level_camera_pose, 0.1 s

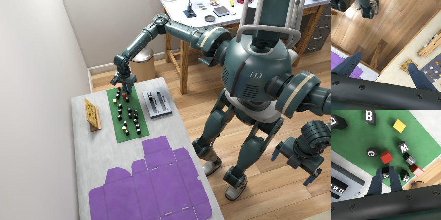R -249 998 975, 0 100 0, -93 0 36, 17. L 386 790 383, 0 100 0, 66 0 -75, 110. Base. Camera 1031, -3 77 64, 100 4 0
R438749494500600500407500536017 L597698346500600500566500425110 B500500500

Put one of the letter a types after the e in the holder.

R438743494500600500407500536009
